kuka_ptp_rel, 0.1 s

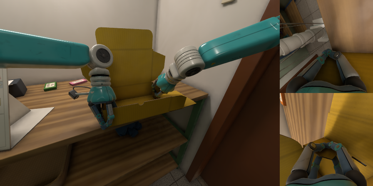R joints 67 58 -87 109 -148 53 118, 539 -220 892, 64 11 -76, -70 50 -51, 3, tips 0 -7 121, 6 0 122, 0 10 123, -7 0 122. L joints 74 13 -76 61 96 -94 -85, 407 26 868, -42 5 -91, 76 57 -31, 4, tips 0 7 126, 2 0 126, 0 -10 117, -23 0 120. Torso joints 480. Base. Head -16 28. Camera 162 -25 1103, 85 -24 -46, -27 -96 0

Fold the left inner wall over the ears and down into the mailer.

R: GRIP(0.0)
L: PTP_REL {A1 -0.14, A2 0.04, A3 -0.05, A4 -0.11, A5 -0.10, A6 0.08, A7 -0.19}
L: GRIP(0.0)
L: SET_thumb({thumb_x 0.0, thumb_y -1.1, thumb_z 0.3})
